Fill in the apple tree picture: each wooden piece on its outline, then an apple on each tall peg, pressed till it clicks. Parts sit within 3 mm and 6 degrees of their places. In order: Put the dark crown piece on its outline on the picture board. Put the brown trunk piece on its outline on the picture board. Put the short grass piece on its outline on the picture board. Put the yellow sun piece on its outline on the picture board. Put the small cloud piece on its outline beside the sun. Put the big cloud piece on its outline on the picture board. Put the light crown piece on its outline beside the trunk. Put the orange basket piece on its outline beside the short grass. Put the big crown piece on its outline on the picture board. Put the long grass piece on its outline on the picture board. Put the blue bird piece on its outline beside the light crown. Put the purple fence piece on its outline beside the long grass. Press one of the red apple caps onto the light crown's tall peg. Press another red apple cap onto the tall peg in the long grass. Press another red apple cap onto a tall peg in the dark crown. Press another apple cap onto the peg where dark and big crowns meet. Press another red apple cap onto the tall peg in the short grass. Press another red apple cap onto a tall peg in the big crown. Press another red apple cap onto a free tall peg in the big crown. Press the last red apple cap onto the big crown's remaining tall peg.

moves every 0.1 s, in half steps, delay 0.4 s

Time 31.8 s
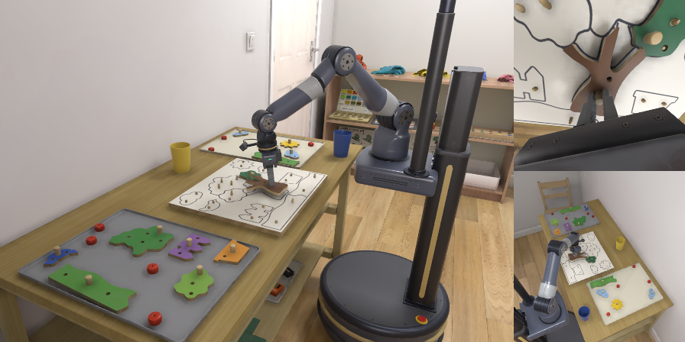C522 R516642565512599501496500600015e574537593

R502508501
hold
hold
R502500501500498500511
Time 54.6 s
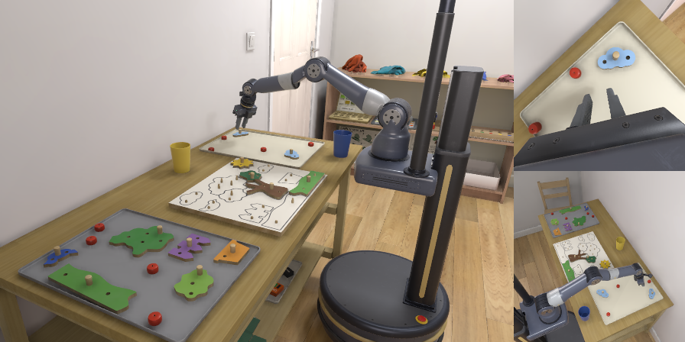C522 R484635725475591532580501560030e569557665

hold
hold
hold
R501506498
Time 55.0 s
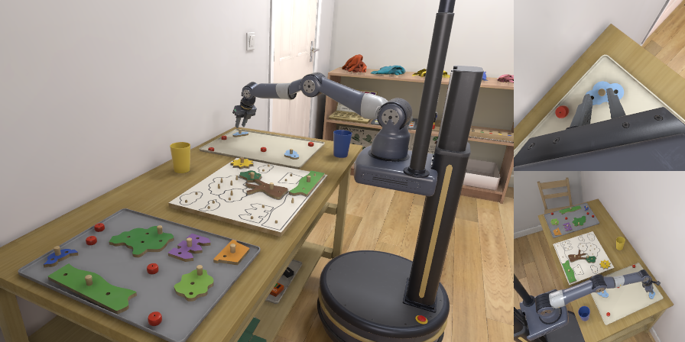C522 R483640744474588541585500553030e567575673

R501514498
R502522501502502501500
R502524501
R503522500
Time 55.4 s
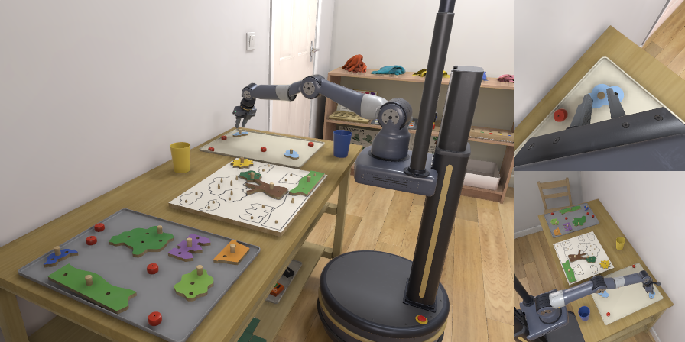C522 R483641745474587541585500552030e567574673

R501516498
R501510498
hold
R503498500
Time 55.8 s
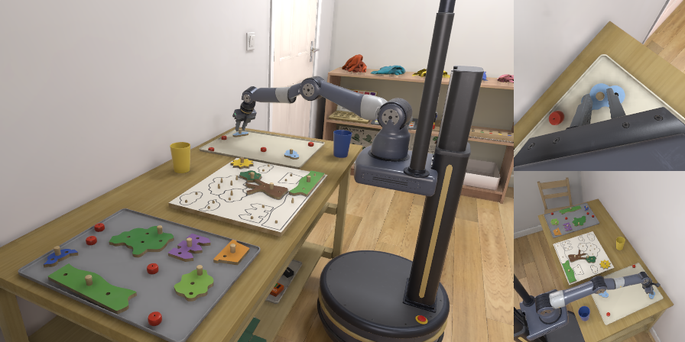C522 R483645745474587542586500552030e567577673

R503498500500500500471
hold
hold
hold
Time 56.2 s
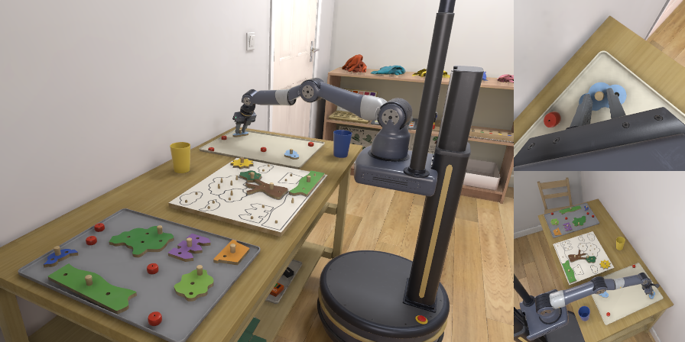C522 R483648745474587542586500552030e567578673

hold
hold
hold
hold
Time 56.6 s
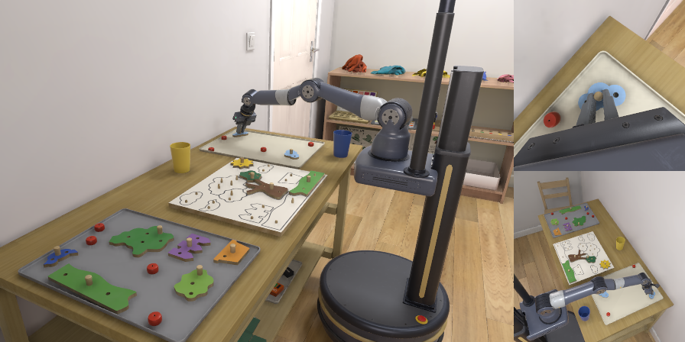C522 R483648745474587542586500552015e567578673

R501492498
R501482498
R504464495500498500500
R506448489
R509440466500496500500
R515442440500492500500
R521454409500488500500
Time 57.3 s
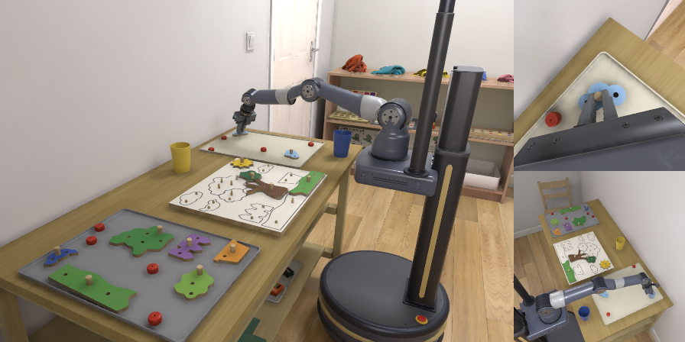C522 R483646745474587542586500552014e567577673

R528472389500486500500
R531488379498484499500
R532496377498484499500
R532500374498482499500
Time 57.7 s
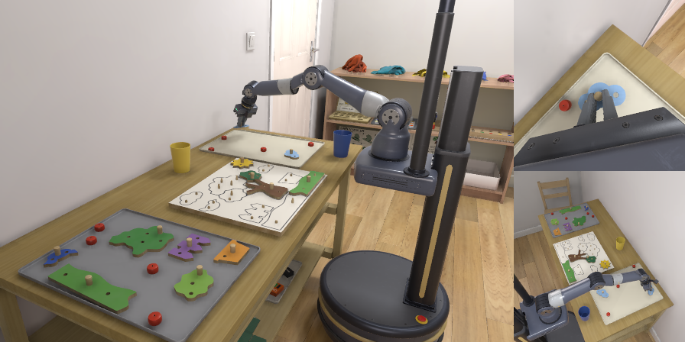C522 R485635738472587542584500555014e569561669

R532500374498482499500
R531500379498484499500
R531500376498484499500
R532500377498484499500
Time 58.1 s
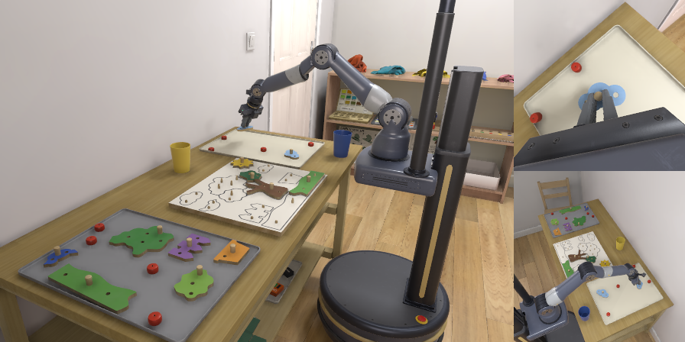C522 R490631713468587538577500564014e575539656

R532498377500484500500
R531498376500482500500
R529500377498482499500
R530500380498484499500
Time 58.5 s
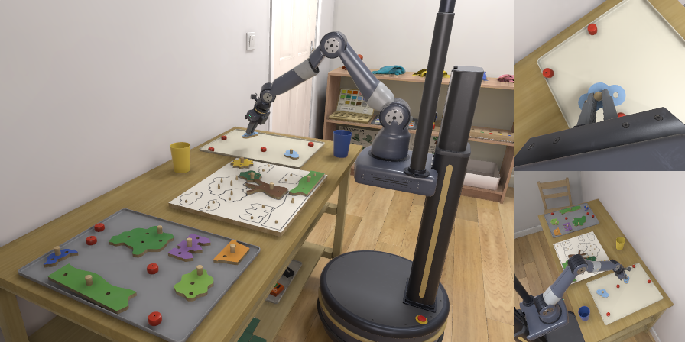C522 R497631685463587533568500573014e580527644

R529498377500484500500
R531498376500484500500
R528500382497484500500
R526508398497484500500
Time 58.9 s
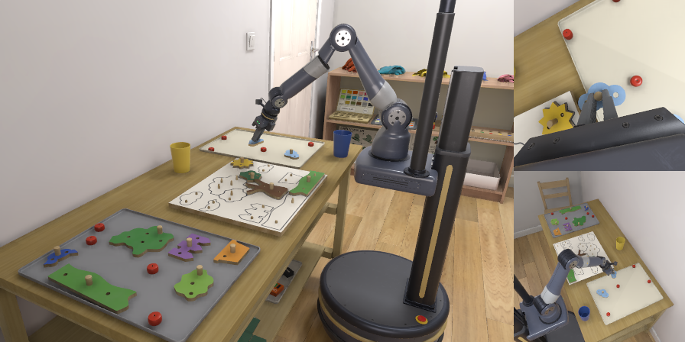C522 R503632658460587528558500582014e585520632

R521518417498488499500
R514532444500492500500
R508540473
R505532494
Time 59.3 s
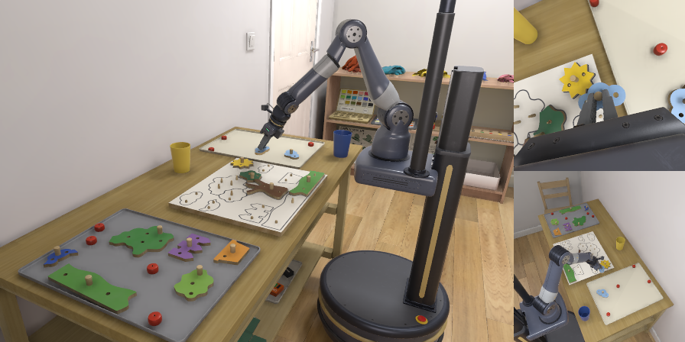C522 R509632631456587523548500588014e590516620

R502520501
hold
hold
R502498501
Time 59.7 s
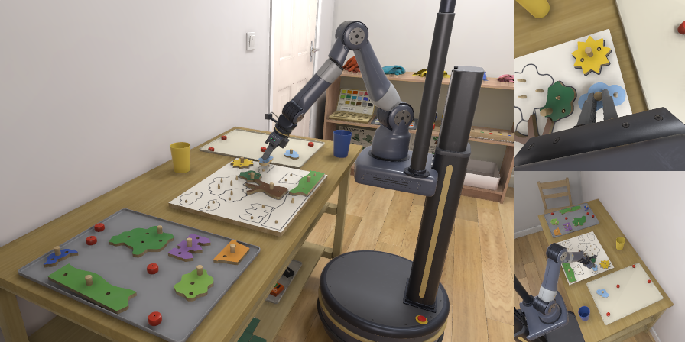C522 R512638618455587520542500591014e587518614

hold
hold
R502500501
R502504501
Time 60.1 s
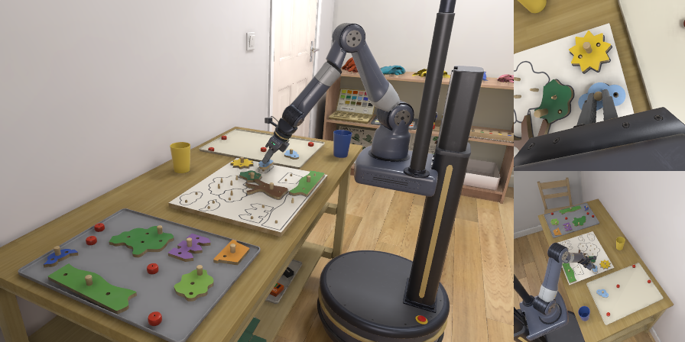C522 R512641618455587520542501591014e586520614

R502508501
R502510501
R502510501
R502508501
R502508501
R502506501
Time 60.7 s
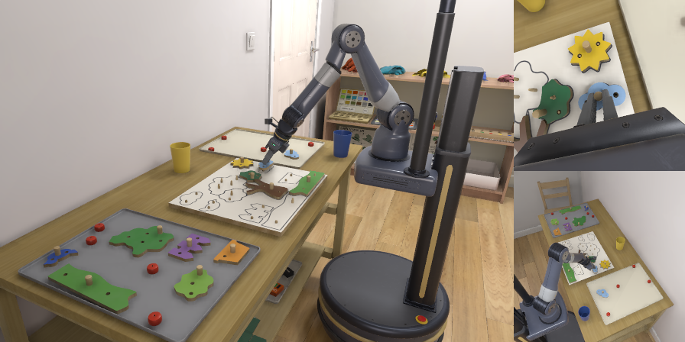C522 R512642618455587520542500591014e585521613

hold
hold
R502500501500500500512
hold
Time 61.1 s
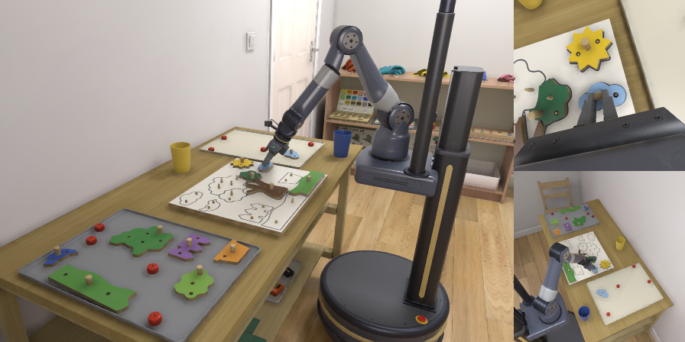C522 R512644618455587520542501591014e583522613

hold
hold
R502494501
R502488501
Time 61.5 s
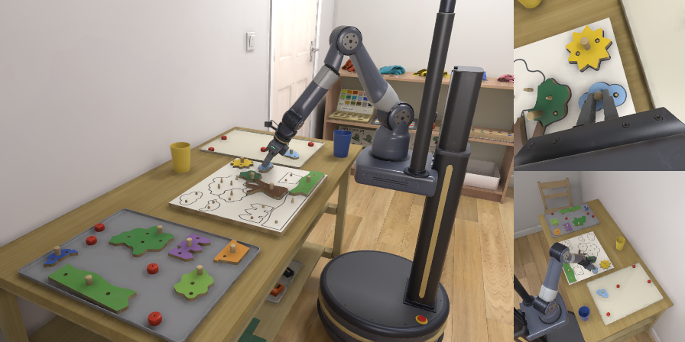C522 R512645618455587520542501591020e583522613

R503478503500502500500
R507462508498506499500
R513456518497518495504
R525464536495538491500
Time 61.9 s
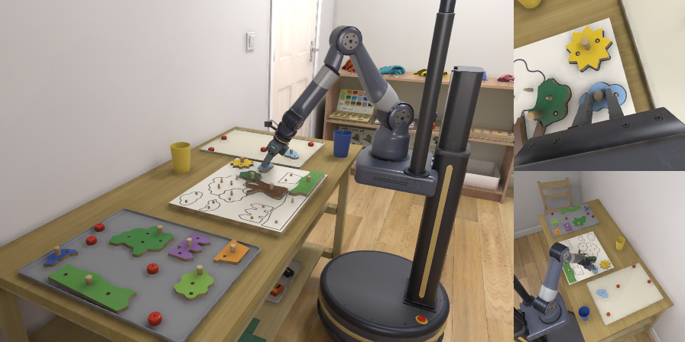C522 R512644618455587520542500591026e583522613

R535480549492556488500
R540492558487566487500
R544496566484572487500
R547498569483576489500
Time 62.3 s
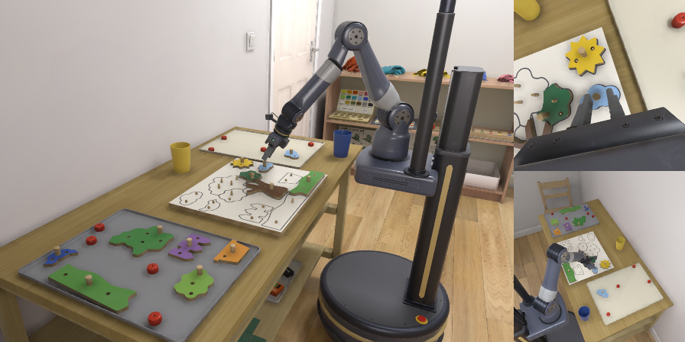C522 R514637621460589523551501586030e588518614

R544498566483574492500
R544500566482574493500
R546500568481574495500
R546498568480574499500
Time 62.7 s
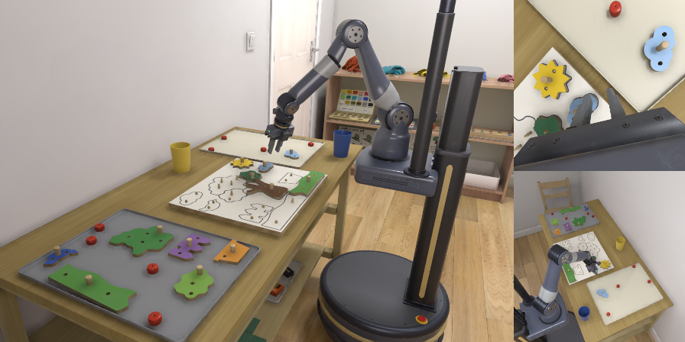C522 R522635634482594528586502550030e589517619

R545500565480572502500
R547504566481574505500
R541512561484568507500
R537526556487562507500
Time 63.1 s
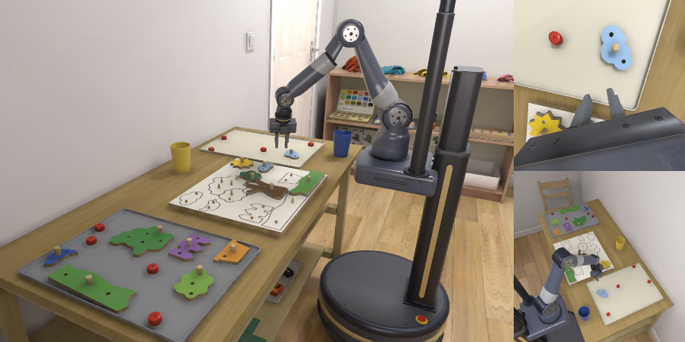C522 R532635648500598519600501497030e590517628

R530532542489548507500
R517526524495528503500
R508514512499512502500
hold
